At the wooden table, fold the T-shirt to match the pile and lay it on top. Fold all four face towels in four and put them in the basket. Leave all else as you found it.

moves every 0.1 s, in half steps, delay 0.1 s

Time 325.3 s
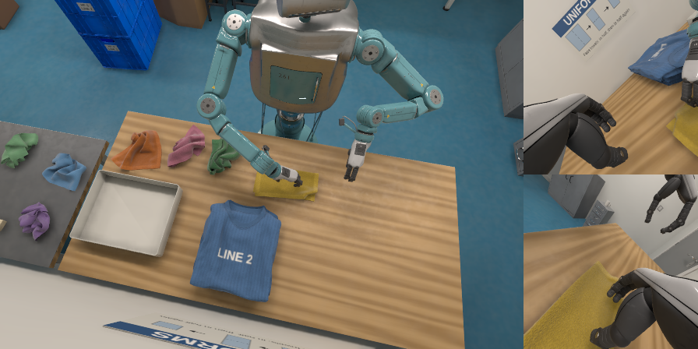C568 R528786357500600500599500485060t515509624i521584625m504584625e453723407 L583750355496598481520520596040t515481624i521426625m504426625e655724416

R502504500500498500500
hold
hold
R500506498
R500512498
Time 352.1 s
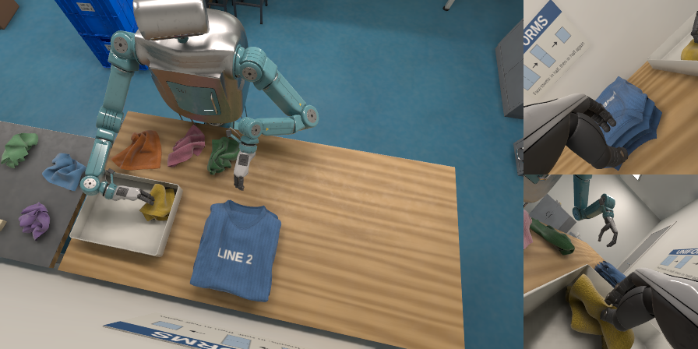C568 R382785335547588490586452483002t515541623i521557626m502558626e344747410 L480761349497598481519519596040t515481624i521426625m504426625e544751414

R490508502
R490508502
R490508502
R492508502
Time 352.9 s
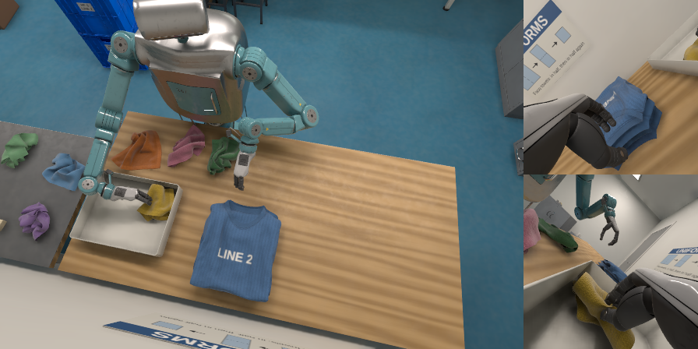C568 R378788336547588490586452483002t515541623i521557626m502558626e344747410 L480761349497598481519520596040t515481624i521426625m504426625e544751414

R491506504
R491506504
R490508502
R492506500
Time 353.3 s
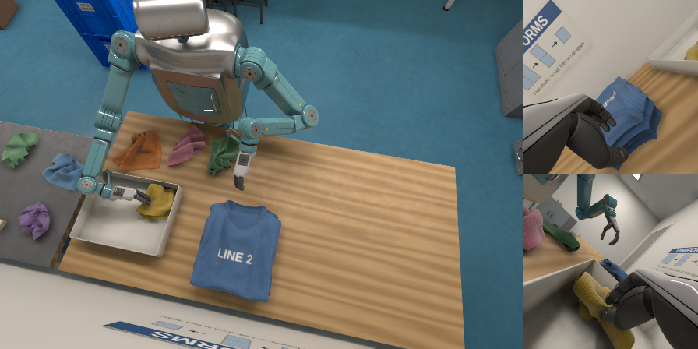C568 R376790337547588490586452483002t515541623i521557626m502558626e343746410 L480761349497598481519520596040t515481624i521426625m504426625e544751414

hold
hold
hold
R498500500
R496502501500502500500
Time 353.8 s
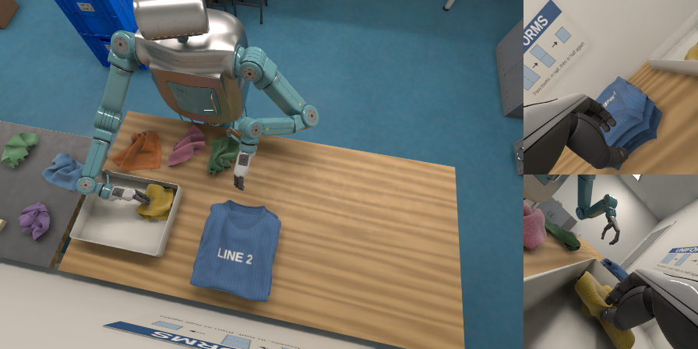C568 R375790337547588490586452483002t515541623i521557626m502558626e343746409 L480761349497598481519520596040t515481624i521426625m504426625e544751414

R492502502500504500500
R490504502500504500500
R488504502500504500500
R488504502500506500500
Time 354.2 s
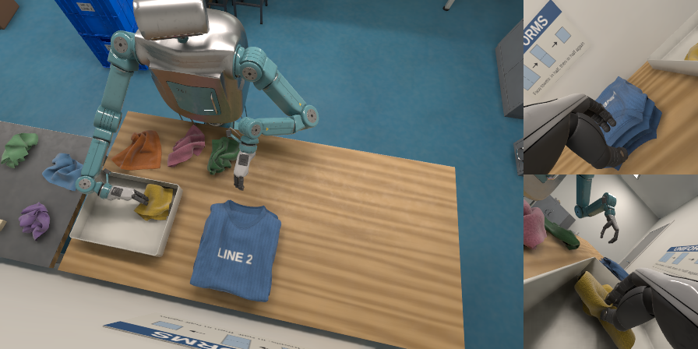C568 R373791337547588489586452481002t515541623i521557626m502558626e342747410 L480761349497598481519520596040t515481624i521426625m504426625e544751414

R490504500
R492502500500504500500
hold
R496502501
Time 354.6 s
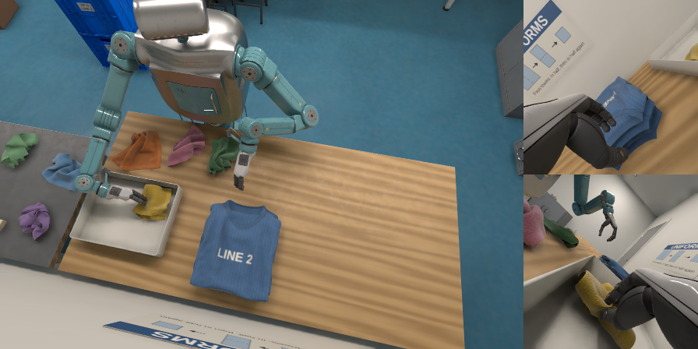C568 R371791337546588488585452478002t515541623i521557626m502558626e341747412 L480761349497598481519520596040t515481624i521426625m504426625e544751414

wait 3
Rt506535481i498474487m502485493
R500500500t503521491i499483493m502490496
R500498500t501500499i500499498m502500498
R500498500t500492501i500504499m501503499
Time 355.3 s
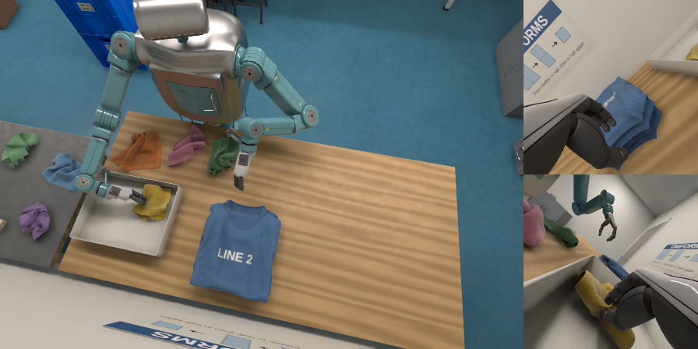C568 R371791337546588488585452478003t515540624i521558626m503559626e341748412 L480761349497598481519520596040t515481624i521426625m504426625e544751414

R500498500i500503499m501502499
R500496500t500488501i500508500m500507500
R502496500t501492500i500505500m500504500
R502496500t500490500i500509500m500508500
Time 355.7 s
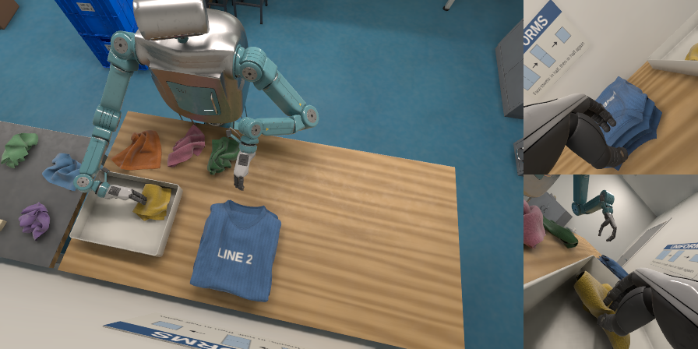C568 R371791337546588488585452478019t515529625i521564625m504564625e341748412 L480761349497598481519519596040t515481624i521426625m504426625e544751414

R500496500t500498500i500502500m500503500
Rt500496500i500505500m500506500
hold
hold
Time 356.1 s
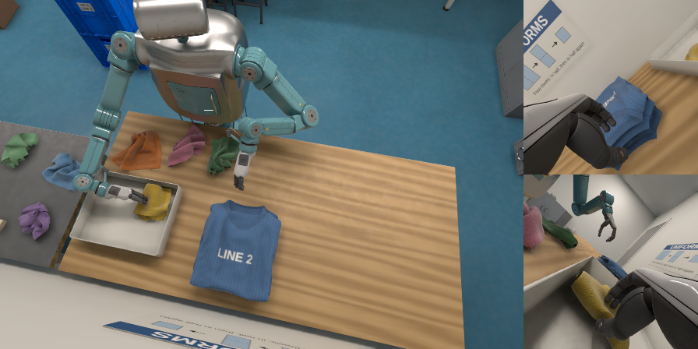C568 R371790337546588487585452478031t515524625i521569625m504570625e341748412 L480761349497598481519520596040t515481624i521426625m504426625e544751414

hold
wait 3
R498492500
R494482501
R490470502
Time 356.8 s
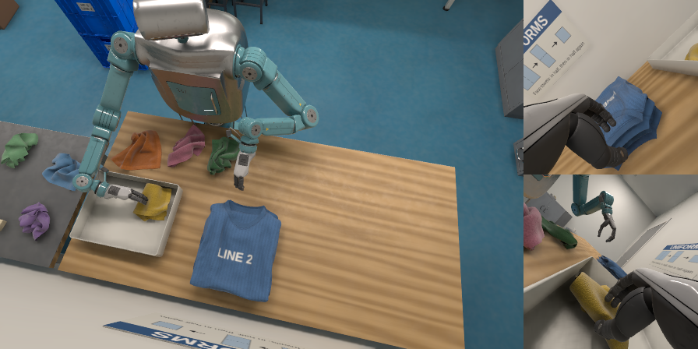C568 R371789337546588488585452478034t515522625i521571625m504572625e340748413 L480761349497598481519519596040t515481624i521426625m504426625e544751414

R486462503
R486458503
R486456503502504500500
R487456507503514504500
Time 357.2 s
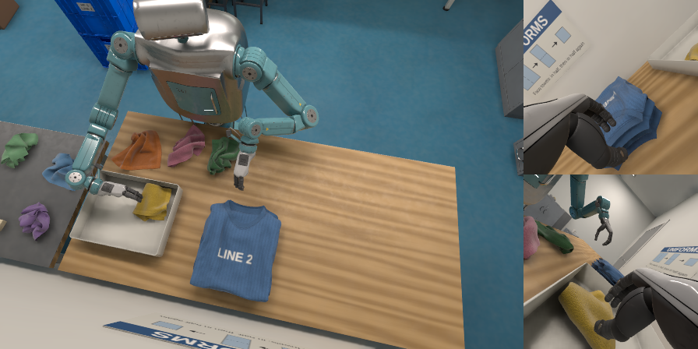C568 R368781337546588487585452477034t515522625i521571625m504572625e337747414 L480761349497598481519520596040t515481624i521426625m504426625e544751414

R490456510505526507500
R491452516506530509500 L500500500
R494452520505532507500
R494452524505532507500
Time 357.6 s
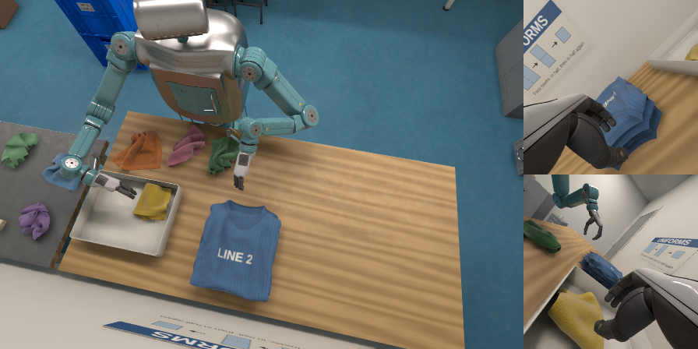C568 R365771340538591483582458460034t515522625i521571625m504572625e331749422 L480761349496598481519520596040t515481624i521426625m504426625e544751414

R495452527505532507500
R496450531506530509500
R499450535505530507500e461484542
R498454533505528507500
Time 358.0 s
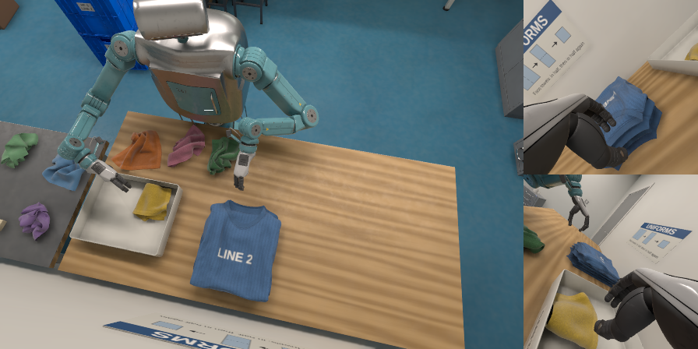C568 R364761346527594479572465440034t515522625i521571625m504572625e323749433 L480761349496598481519519596040t515481624i521426625m504426625e544751414

R500460531505524505500
R499470525503518504500
R500480518503512504500
R500490508502506502500
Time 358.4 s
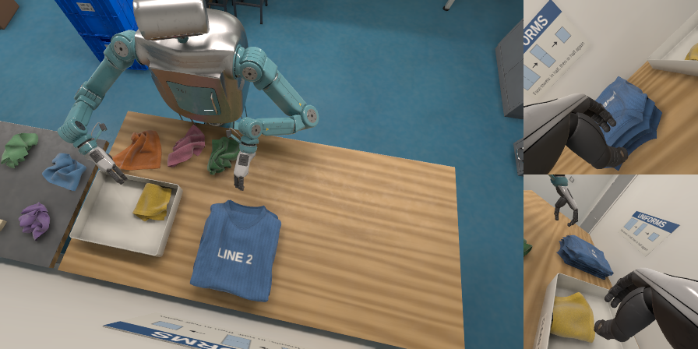C568 R363753352520595477563470428034t515522625i521571625m504572625e317746439 L480761349497598481519519596040t515481624i521426625m504426625e544751414

R500496502
hold
R500500500500500500500
hold
R500498500 L500498500
R500488500e496482503 L500488500e493496504
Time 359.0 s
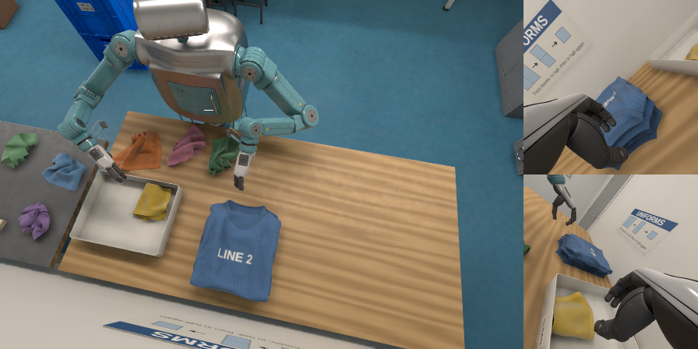C568 R363752352519596478562471427034t515522625i521571625m504572625e317745439 L480761349497598481519519596040t515481624i521426625m504426625e544751414

R500470502e495460505 L500472502e487486509
R498456502e495446507 L500458502e485474509
R500452502e497444505 L500452502e485470507
R500456498e499446504 L500456500e485470507
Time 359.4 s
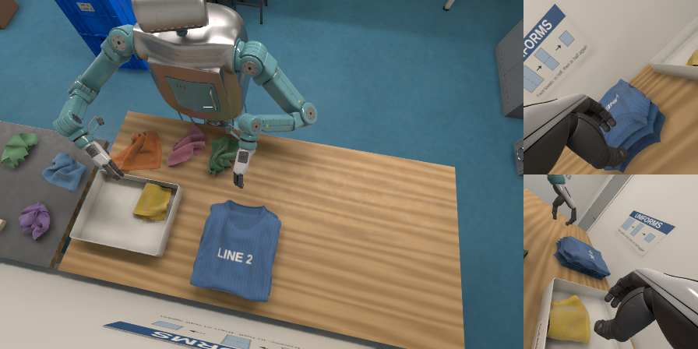C568 R363745353519596478562471427034t515522625i521571625m504572625e316738440 L480754350496598481519520596040t515481624i521426625m504426625e542748415

R500468498e501454506 L500468498e488472511
Re501474504 L500486498e490488510
Le493502505
R500504498
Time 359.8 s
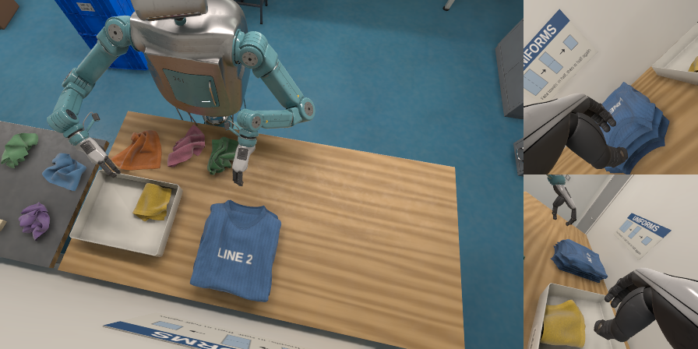C568 R363740353519596478562471427034t515522625i521571625m504572625e316729441 L480749350497598481519519596040t515481624i521426625m504426625e539743417

hold
hold
B500501500
B497504500
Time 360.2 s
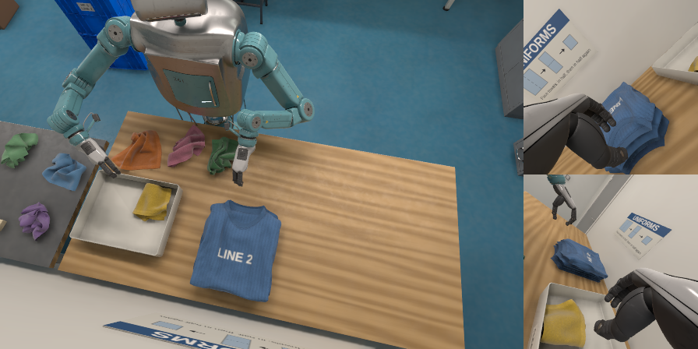C568 R363740352519596478562471427034t515522625i521571625m504572625e316729441 L480749349497598481519519596040t515481624i521426625m504426625e539744417

B492512500
B486522500
B480531500
B475539500
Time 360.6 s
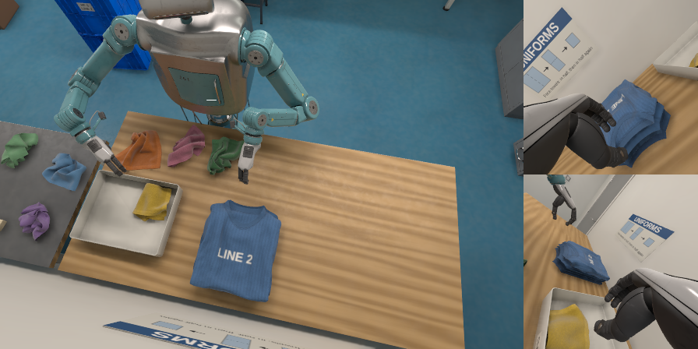C568 R370740355520596478562470427034t515522625i521571625m504572625e321729443 L487749352497598481519519596040t515481624i521426625m504426625e544743419

B471545500
B467550500
B465553500
B465555500
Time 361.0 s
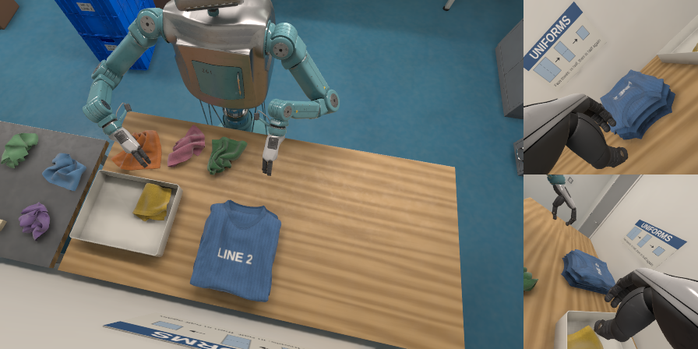C568 R393740364519596478562470427034t515522625i521571625m504572625e342729452 L510749361497598481519519596040t515481624i521426625m504426625e566743428

B465554500
B467551500
B469547500
B473541500
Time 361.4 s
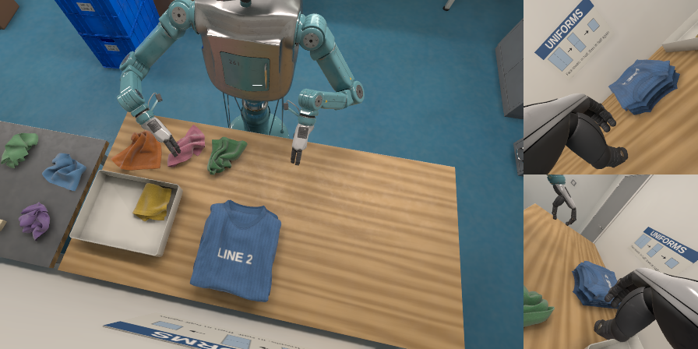C568 R419740375519596478562471427034t515522625i521571625m504572625e369729462 L536749372496598481519520596040t515481624i521426625m504426625e592743438

B478534500
B484526500
B489517500
hold
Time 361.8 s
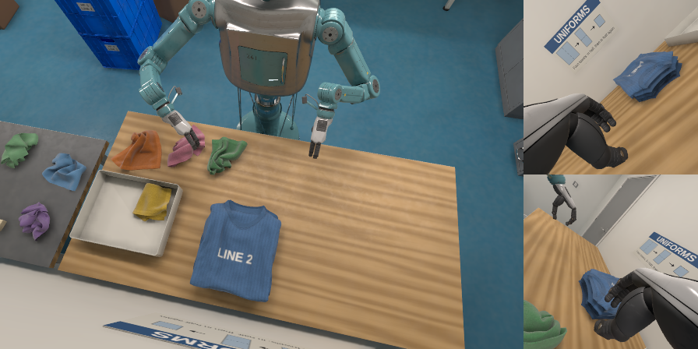C568 R435740381519596478562471427034t515522625i521571625m504572625e386729469 L552749378496598481519520596040t515481624i521426625m504426625e609743445

hold
hold
hold
hold
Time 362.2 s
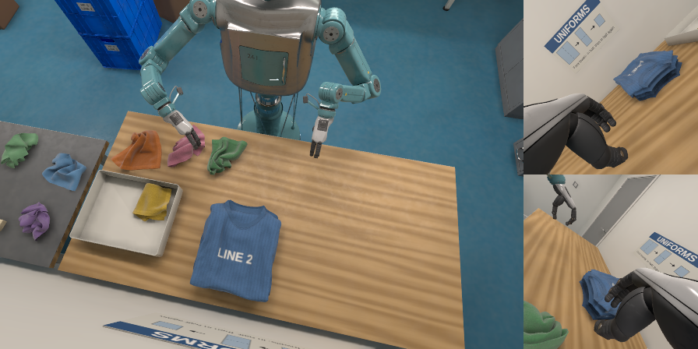C568 R435740381519596478562471427034t515522625i521571625m504572625e388729470 L552749378497598481519519596040t515481624i521426625m504426625e611743446

hold
hold
R496500501502506498500i500501500m500501500 L479504506500504500500
R495500503503512495500t500499500i500502500 L454508515502510500500t500499500i500501500m500501500
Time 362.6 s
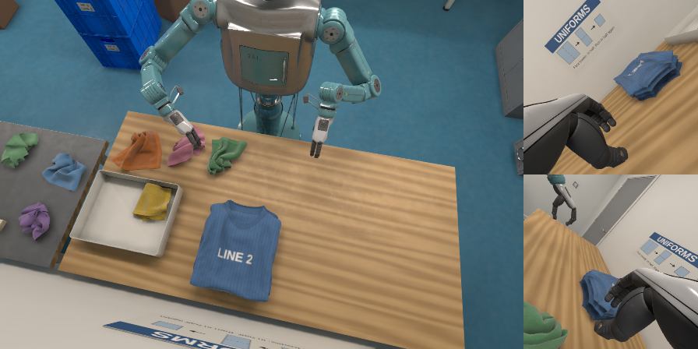C568 R435740381519596478562471427035t515522625i521571625m504572625e388729470 L552749378497598481519519596040t515481624i521426625m504426625e611743446

R489502504507518493500 L427512525504516497500
R483504505508522490500t500498500m500502500 L410516530504520497500
R481504508510524490500i500501500 L405518533504522499500
R484504509510526490500t500498500i500501500m500502500 L409520532504522499500
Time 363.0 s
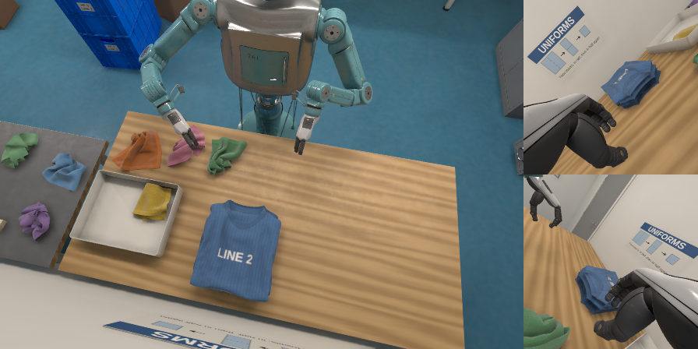C568 R432740382522595480549471418037t515521624i521573625m504573625e387729472 L536752384496599483531517594038t515480624i521427625m504427625e603747441

R483504507508526490500i500501500 L412522532504522499500i500501500m500501500
R481504506508526490500t500498500i500502500m500501500 L416526529504522499500i501500500m499500500
R479504508508524490500m500501500 L422526528504522499500t501495500i500503500m500501500
R482504510510524490500t500498500i500502500m500502500 L426528527504522499500t500498500i500501500m500501500
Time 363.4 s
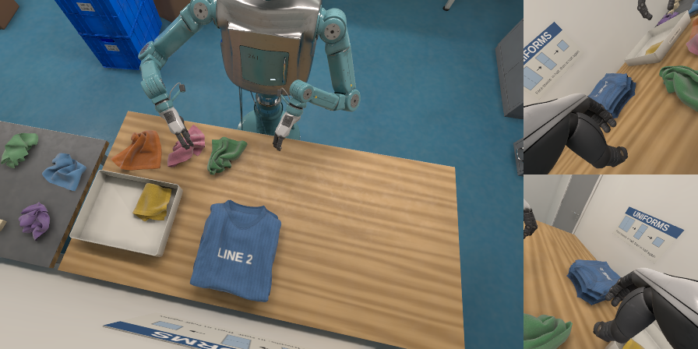C568 R429741384526595482530474408041t515519624i521575625m504575625e386730476 L517757390494599487546514588037t515480624i521427625m504427625e590752438

R479504508510526490500m500501500 L432528526504524499500t501495499i500504499m501502499
R479504508508526488500t500498500m500501500 L437528523504524499500t500501500i500501500m500501500
R479506508508526488500 L443530521506520499500i500499500
R477506509507526486500 L445532521504520499500i500499501
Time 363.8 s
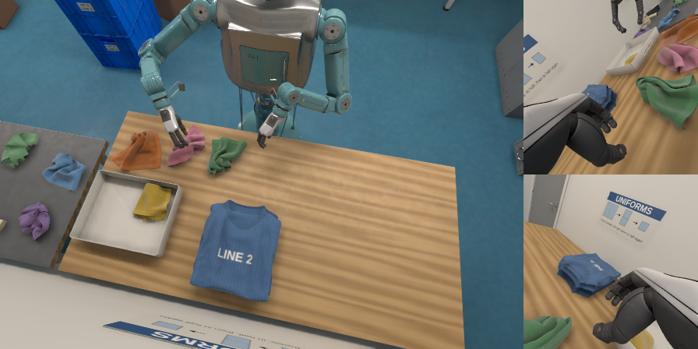C568 R425742386530594483510479403044t515517624i521576625m504576625e385730480 L503763396494599491560511579032t515476624i521430625m504428625e582754437

R476506511505526485500 L449534520502518500500
R476506511503526483500 L453536520502516498500
R476506511502528481500 L456538517504514497500
R474506511504528481500 L458538516502516500500
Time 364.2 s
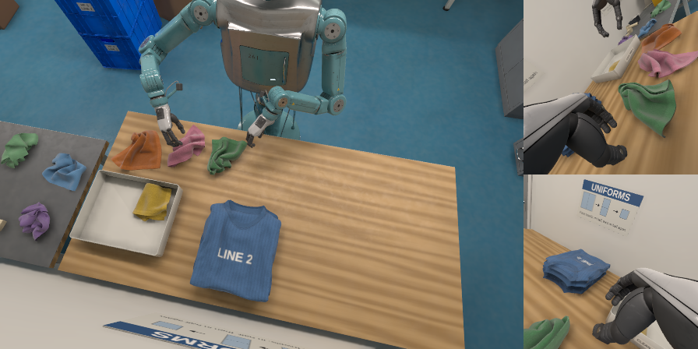C568 R420743388538590479489482402045t515517624i521576625m504576625e384730486 L492770400495600494570508571034t515478624i521429626m504428625e576756437

R474506511502526481500 L464542515502516500500
R474506511503526483500 L468544514502514498500
R476506511503524483500 L472542514502514498500
R478506511503522485500 L478536511502512500500
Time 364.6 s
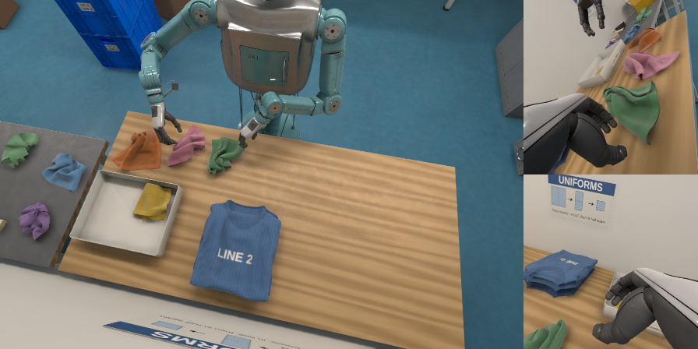C568 R414744390545585473468488406045t515517624i521576625m504576625e384732492 L485779403496600496577506563034t515478624i521429626m504428625e572757438

R483504507502516489500 L485528507502508500500
R489502506501512494500 L493520504502506500500
R495502503 L496510501
hold
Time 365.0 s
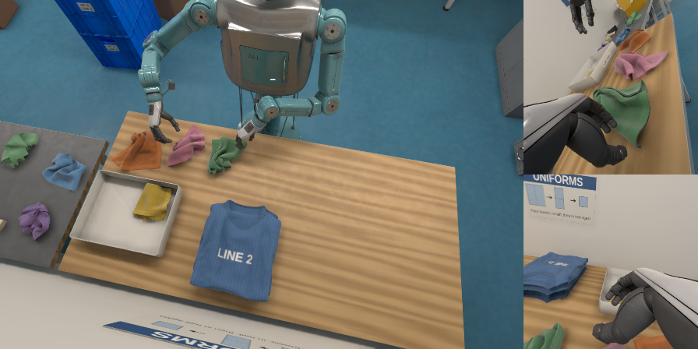C568 R411745392548582469457491410045t515517624i521576625m504576625e385734496 L482785405496600498581504559034t515478624i521429626m504428625e571757439

hold
L500508500
L500516500
L500520502498500500500
L500520500
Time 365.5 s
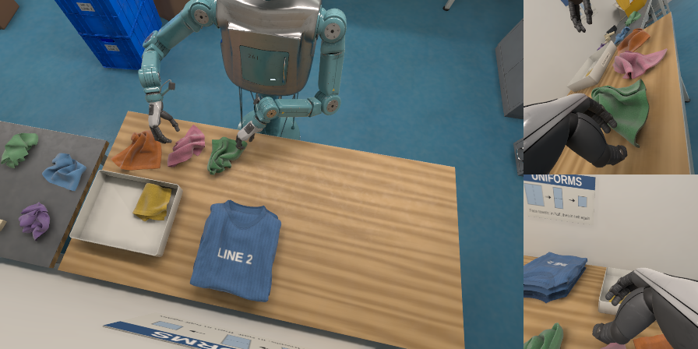C568 R411745392548582469457491410045t515517624i521576625m504576625e385734496 L482786405496600498581505559034t515478624i521429626m504428625e571757439

L500520500
L500518500
L500510500
hold
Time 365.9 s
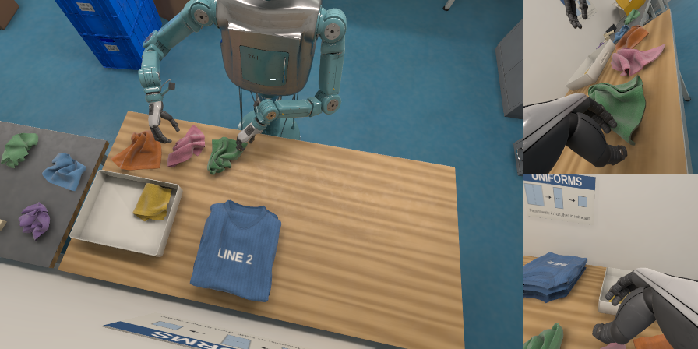C568 R411745392548582469457491410045t515517624i521576625m504576625e385734496 L482791405496600497581505559034t515478624i521429626m504428625e572758441

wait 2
L500502500
L500506500
L500508500
L500510500
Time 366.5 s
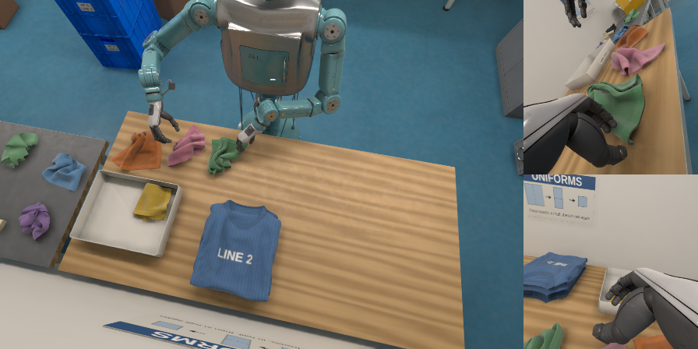C568 R411745392548582469457491410045t515517624i521576625m504576625e385734496 L482792405496600497581505559034t515478624i521429626m504428625e572758441

L500510500
L500512500
L500512500
L500512500
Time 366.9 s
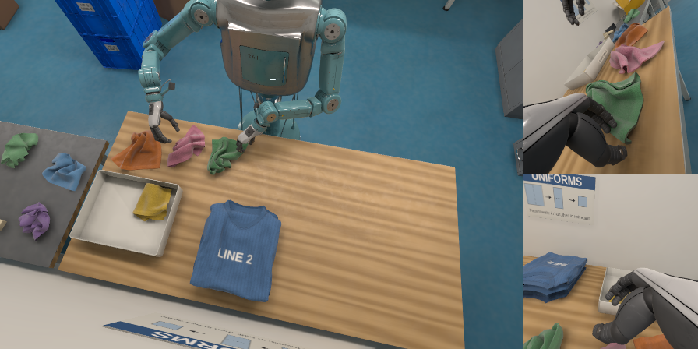C568 R411745392548582469457491410045t515517624i521576625m504576625e385734496 L482794404496600497581505559034t515478624i521429626m504428625e572758442

L500510500
L500510500e504498497
L500510500
L500510500
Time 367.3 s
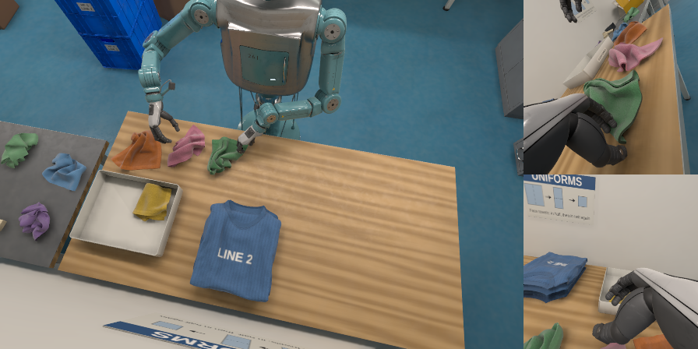C568 R411745392548582469457491410045t515517624i521576625m504576625e385734496 L482796404496600497581505559034t515478624i521429626m504428625e572758442

L500510502502500500500
L500500500i500499500
Li500498500
hold
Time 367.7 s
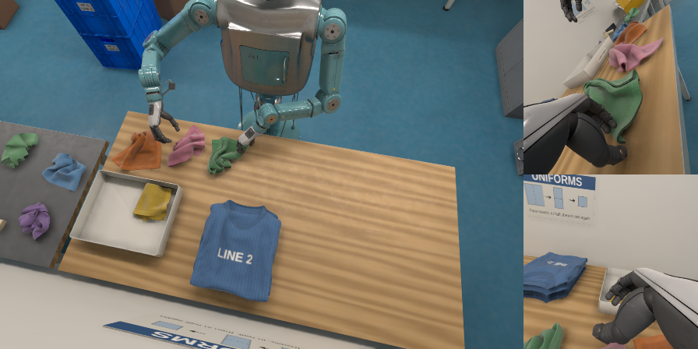C568 R411745392548582469457491410045t515517624i521576625m504576625e386734496 L482796404495600497581506559033t515478624i521430626m504429625e572758442

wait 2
Lm501499501
hold
L500504502
hold
L500506500
Lt500499500i500501500m500501500
Lt501491498i500505499m500503499
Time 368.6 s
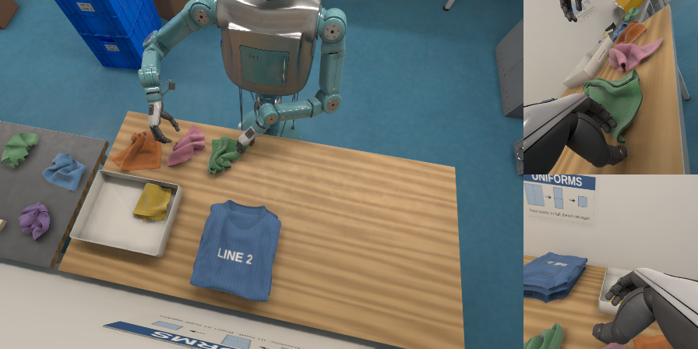C568 R411745392548582469457491410045t515517624i521576625m504576625e385734496 L482796404495600497581505559034t515478624i521429625m505429625e572758442

Lt500499500i500501500m500501500
L500506502t501491498i500506499m500503499
Lt501484496i499511497m500506498
L502508502t502477493i499516496m500508498
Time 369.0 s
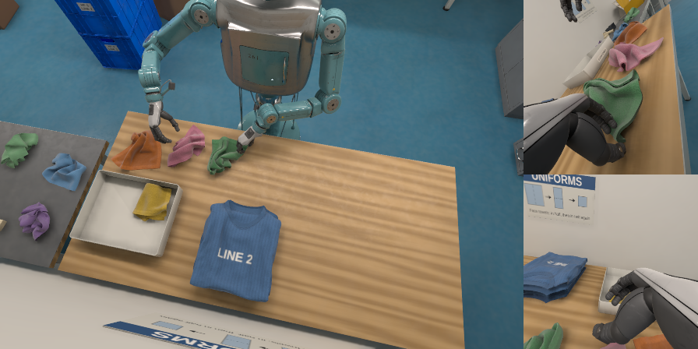C568 R411745392548582469457491410045t515517624i521576625m504576625e385734496 L481796404495600497581506559025t516472623i521432625m504431625e572758442

Lt501481494i499514496m500507498
Lt501490497i500509498m500505500
L502506502t500495499i500505499
Lt500499500i500503500m500502501
Lt500500501
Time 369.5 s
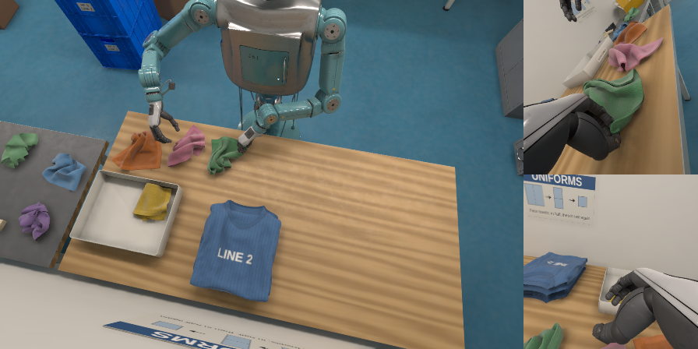C568 R411745392548582469457491410045t515517624i521576625m504576625e385734496 L481797404495600497581506559005t516460621i521441624m504439624e572758442

L502508502t500502501i500501500
Lt500497500i500504500m500503500
Lt501491497i500507498m500505499
L502508502t501485494i500511496m500506498
L502508502t502483493i500513496m500507498
L502506502i499513496
Lt501483493m500504499
L502508502i499514495m500504499
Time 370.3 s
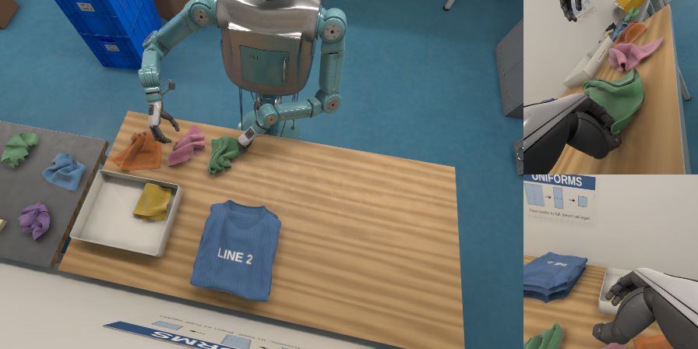C568 R411745392548582469457491410045t515517624i521576625m504576625e386734496 L481797404495600497581506559000t516459622i521443624m504445623e572758442

Lt502482492
Lt502481492m500504499
Li499515494
hold
Lm500502499
Lt501480492
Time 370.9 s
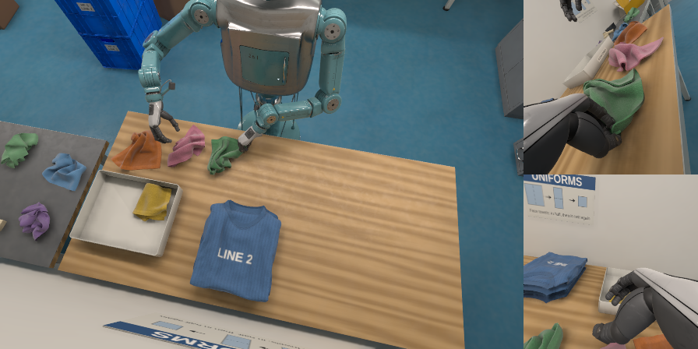C568 R411745392548582469457491410045t515517624i521576625m504576625e386734496 L481797404495600497581506559000t517459622i522443624m504449622e572758442

L500506502
hold
Li498517494m500502500
Lt502480491
L502504500t502480491
R500500498500500498500 L502496500i500518493
R500500498499500496500 L502486498500498498500t503479491m501501500
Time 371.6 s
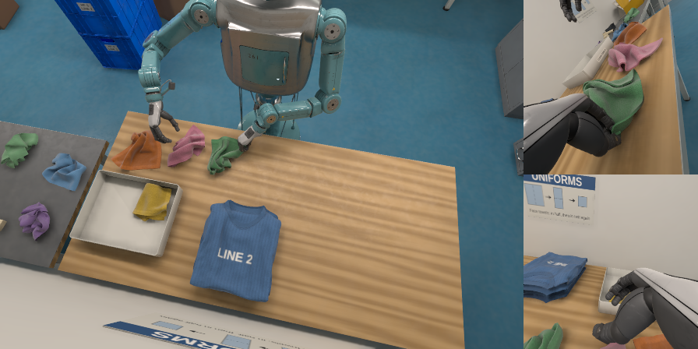C568 R411745392548582469457491410045t515517624i521576625m504576625e385734496 L481796405495600497581505559000t515459623i520442625m504451622e572758442

R498500500497500495500 L500470498500496500500
R498502500497500495500 L498458498500496500500m500501500
R500502500497500495500 L498454498t502479490i498519492m500502499
R500500500498500492500 L499454496500496500500
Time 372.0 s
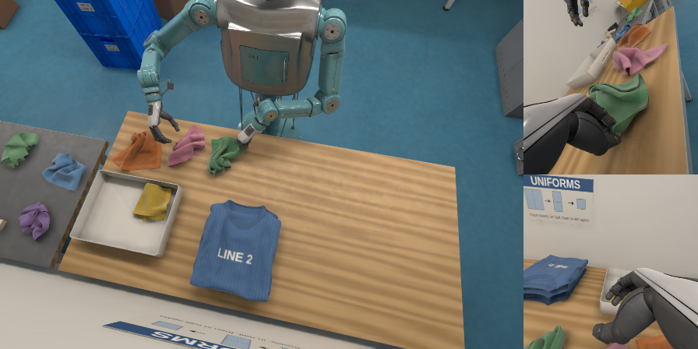C568 R411745391551580468456492410045t515517624i521576625m504576625e386734497 L481790404496600497580505560000t516457623i522442626m505452622e571758441

R498500500498500492500 L499452494
R500502500497500495500 L499452496500496500500m500501500
R500502500497502495500 L499448494498494500500
R502502502496502493500 L498446492496490503500
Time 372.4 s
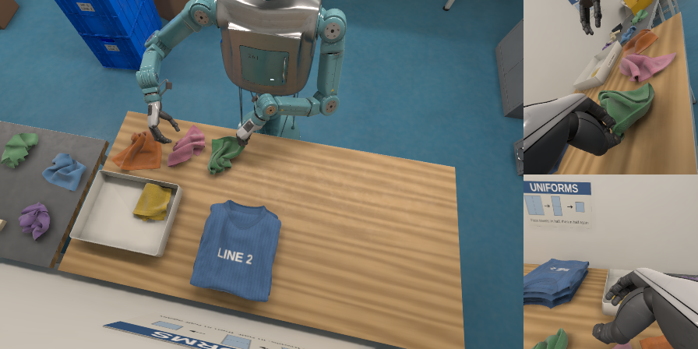C568 R411745391555577466456492411045t515517624i521576625m504576625e387735498 L481780403496600497578506563000t515457623i522442626m505452622e569757438

R505502503496504493500 L499444486495488505500
R507504507496504493500 L500442482493486505500
R512504508496504493500 L499438476491486506500
R516504509496504493500 L498436472491486506500e484482471
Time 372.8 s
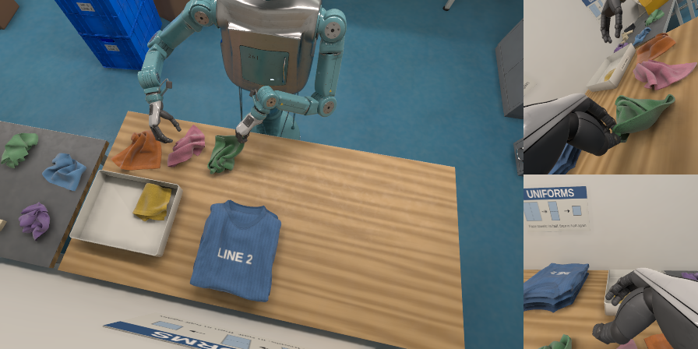C568 R413745392558573463453492412045t515517624i521576625m504576625e388737500 L481767400492599492571511569000t515457623i522442626m504452622e566756436

R518504509496504493500 L500436467491486508500e493470454
R520508508496504493500 L501436465491486508500e494466448
R520506510496504493500 L501436463493484505500e493462446
R521506512496504493500 L501434463493484505500e492458451
